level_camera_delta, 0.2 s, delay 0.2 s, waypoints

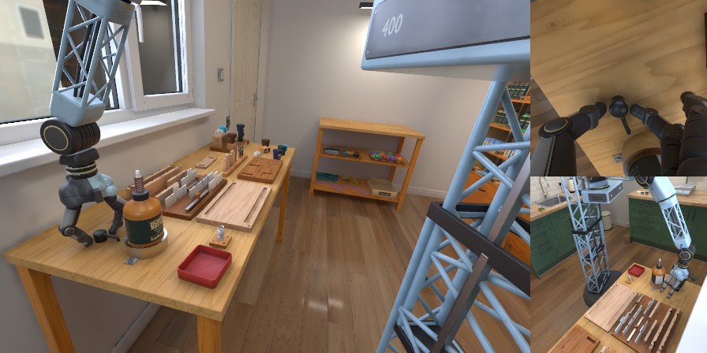R -422 429 561, 3 100 3, 59 -4 81, 39, tips 0 -33 175, 30 107 170, 0 30 177, -30 107 170. Camera 454, 3 38 93, 100 -7 0

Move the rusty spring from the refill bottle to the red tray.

R509430499500500500501t500499502i500517488m500500500r500517488
